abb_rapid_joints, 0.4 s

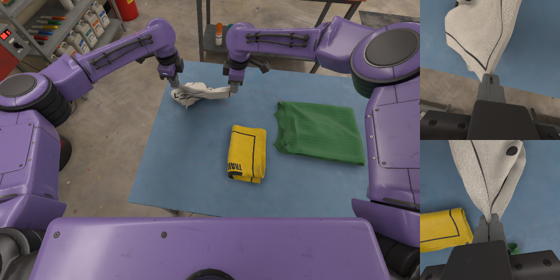R joints 110 11 48 68 -37 -74 -18, 608 -91 1000, 6 -1 -100, 99 -14 6, 6. L joints 88 25 85 68 -64 -95 -26, 629 135 1005, 10 -2 -99, -99 14 -10, 3. Torso joints 841. Base. Head 0 63. Camera 113 0 1536, 45 0 -89, 0 -100 0
T_ROB_R: MoveAbsJ [109.6,10.8,47.9,68.4,-37.4,-74.0,-17.8], vmax, fine, tool0;
T_ROB_R: g_MoveTo 6.5;
T_ROB_L: MoveAbsJ [88.4,25.4,85.0,68.3,-64.0,-94.9,-25.9], vmax, fine, tool0;
T_ROB_L: g_MoveTo 2.5;
Set_torso [840.5];
Set_base [0.0,0.0,0.0];
Set_head [0.0,63.0];

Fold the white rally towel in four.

T_ROB_R: MoveAbsJ [114.6,11.2,49.5,69.6,-32.8,-79.6,-16.9], vmax, fine, tool0;
T_ROB_R: g_MoveTo 7.7;
T_ROB_L: MoveAbsJ [92.3,27.2,87.0,70.4,-58.2,-102.3,-21.7], vmax, fine, tool0;
T_ROB_L: g_MoveTo 0.6;
Set_torso [841.7];
